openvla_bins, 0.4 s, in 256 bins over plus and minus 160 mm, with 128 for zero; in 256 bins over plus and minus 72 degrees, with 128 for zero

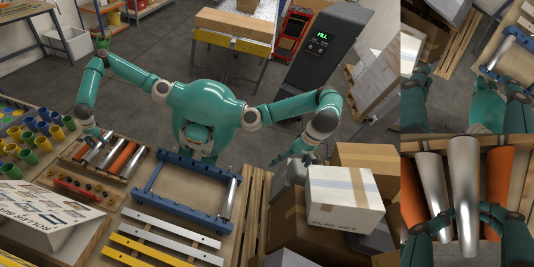R -546 61 1010, -11 67 73, -94 -30 13, 39, tips 0 -29 145, 12 28 146, -12 28 146. L 356 119 758, -13 67 73, -98 3 -19, 126, tips 0 75 145, 12 -74 147, -12 -74 147. Base. Camera 930, 12 -67 -73

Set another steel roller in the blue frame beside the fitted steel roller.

164 103 75 128 128 128 50 128 128 128 128 128 128 128 128 128 128 128 128 128 128 128 255 128 128 128 128 128 128 128 128 128 128 128 128
